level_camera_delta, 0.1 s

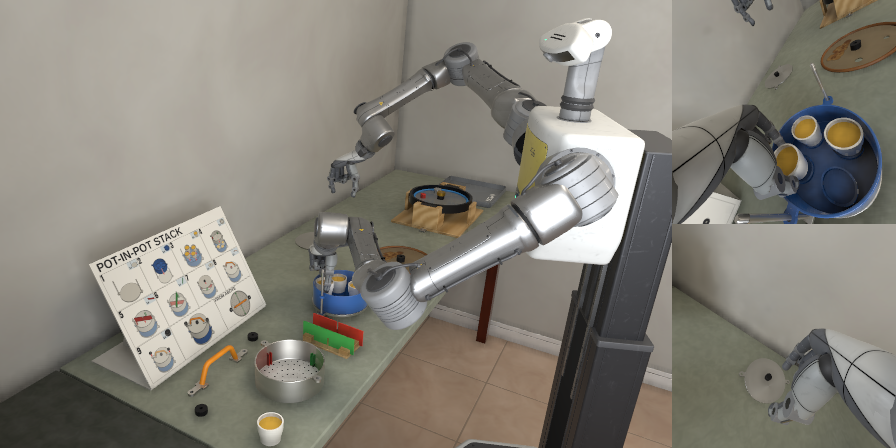R 45 601 1712, 1 100 0, -84 1 54, 36, tips 13 15 134, 17 87 136, 7 47 80, -11 43 72. L -2 750 1379, 0 100 -2, 24 -2 -97, 29, tips 13 -18 134, 17 -79 135, 7 -48 68, -11 -46 60. Base. Camera 822, 1 39 92, 100 -4 0

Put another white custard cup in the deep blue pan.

R500500500t500500500i500500500m500500500r500500500 L500510500500500500485t501485498i502515497m500500500r500500500 B500500500
